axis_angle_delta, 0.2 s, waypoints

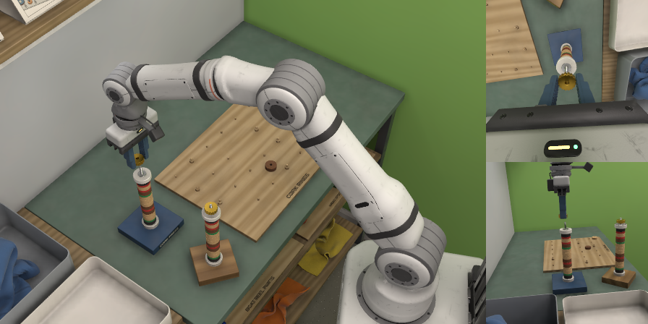R 663 -159 1071, 1 0 -100, 48 88 1, 29. Base. Camera 242 740 2175, 13 -64 -76, -98 -20 0

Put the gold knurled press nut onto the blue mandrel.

position: -0.4 0.1 -0.4; gripper: 0.1
